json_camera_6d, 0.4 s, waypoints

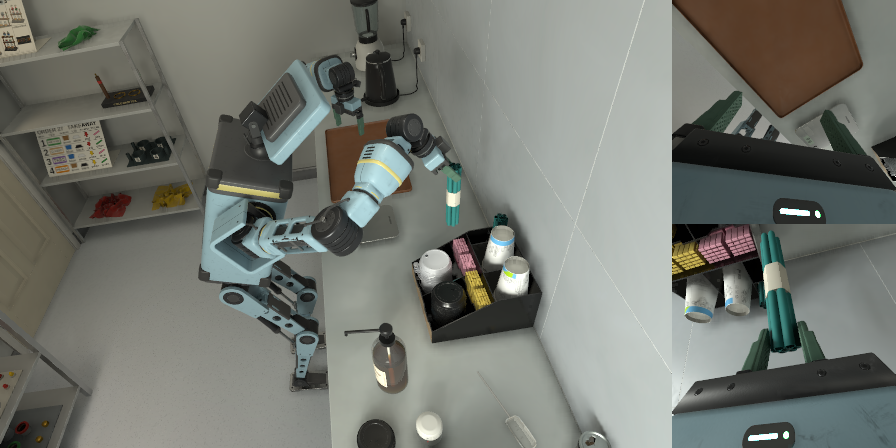R 321 -142 1234, 72 46 52, -9 -68 73, 38. L 52 -363 1689, 15 71 69, 68 42 -59, 110. Base. Camera 1165, -15 -71 -69
{"right": {"position": [0.321, -0.142, 1.234], "rotation": [-0.686, 0.573, 0.449, -0.094, -0.681, 0.726], "gripper": 0.038}, "left": {"position": [0.052, -0.363, 1.689], "rotation": [0.713, -0.562, 0.420, 0.684, 0.425, -0.593], "gripper": 0.110}, "base": [0.000, 0.000, 0.000]}

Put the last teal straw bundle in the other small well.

{"right": {"position": [0.376, -0.107, 1.192], "rotation": [-0.686, 0.573, 0.449, -0.094, -0.681, 0.726], "gripper": 0.036}, "left": {"position": [0.052, -0.363, 1.689], "rotation": [0.713, -0.562, 0.420, 0.684, 0.424, -0.593], "gripper": 0.110}, "base": [0.000, 0.000, 0.000]}
